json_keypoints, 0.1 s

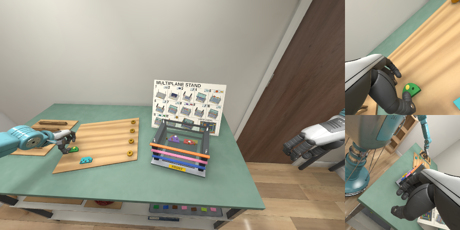R 383 -369 232, 0 0 -100, -3 100 0, 26, tips 16 26 125, 24 67 126, 6 68 126. L 490 555 38, 0 0 -100, -96 -28 0, 24, tips 16 -19 106, 17 -74 108, 6 -44 74. Base. Head 4 39. Camera 152 6 559, 77 6 -63, 7 -100 0
{"right": {"points": [383.5, -368.6, 351.6, 384.0, -391.8, 231.6, 382.5, -345.4, 231.6], "thumb": [15.5, 25.9, 124.6], "index": [23.8, 67.0, 125.6], "middle": [6.0, 67.7, 125.8]}, "left": {"points": [490.2, 555.1, 158.5, 468.7, 548.7, 38.5, 511.3, 561.2, 38.4], "thumb": [16.2, -19.4, 106.3], "index": [16.5, -74.1, 107.6], "middle": [6.1, -43.6, 74.2]}, "base": [0.0, 0.0, 0.000], "head": [0.072, 0.688]}

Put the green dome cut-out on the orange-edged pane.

{"right": {"points": [383.7, -368.5, 351.5, 384.2, -391.7, 231.5, 382.7, -345.3, 231.5], "thumb": [15.6, 25.9, 124.6], "index": [23.7, 66.9, 125.5], "middle": [6.0, 67.6, 125.8]}, "left": {"points": [488.3, 560.8, 152.7, 466.6, 555.2, 32.7, 510.0, 566.5, 32.7], "thumb": [16.2, -19.3, 106.2], "index": [16.5, -74.1, 108.0], "middle": [6.1, -43.5, 73.5]}, "base": [0.0, 0.2, 0.000], "head": [0.073, 0.688]}
